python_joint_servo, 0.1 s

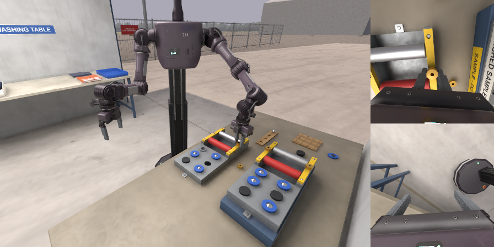R joints 13 8 17 91 13 -107 81, 490 -393 166, 0 0 -100, -93 38 0, 110. L joints 49 26 -45 46 -77 -41 -155, 572 262 78, 0 0 -100, 91 41 0, 27. Torso joints 915. Base. Camera 1286 -141 619, -87 13 -48, 15 99 0
right.servo_j([0.234, 0.140, 0.296, 1.597, 0.225, -1.866, 1.421])
right.gripper.move(0.110)
left.servo_j([0.861, 0.447, -0.786, 0.805, -1.340, -0.714, -2.705])
left.gripper.move(0.027)
torso.move(0.915)
base.move(0.000, 0.000, 0.000)

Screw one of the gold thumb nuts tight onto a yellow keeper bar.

left.servo_j([0.866, 0.444, -0.787, 0.798, -1.343, -0.714, -2.709])
left.gripper.move(0.042)
